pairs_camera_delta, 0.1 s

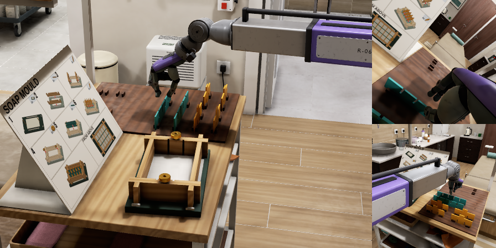R -68 -96 1880, -1 89 45, -98 -10 17, 18, tips 15 31 122, 24 64 123, 6 64 123, -8 31 78, -18 32 70. Base. Camera 851, 1 -89 -45

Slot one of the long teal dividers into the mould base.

position x=-1 y=+3 z=+1 grip=-1 thumb thumb_x=+0 thumb_y=+0 thumb_z=+0 index index_x=+0 index_y=+0 index_z=+0 middle middle_x=+0 middle_y=+0 middle_z=+0 ring ring_x=-1 ring_y=+0 ring_z=+0 little little_x=+0 little_y=+0 little_z=+1 | base forward=+0 left=+0 turn_left=+0.0
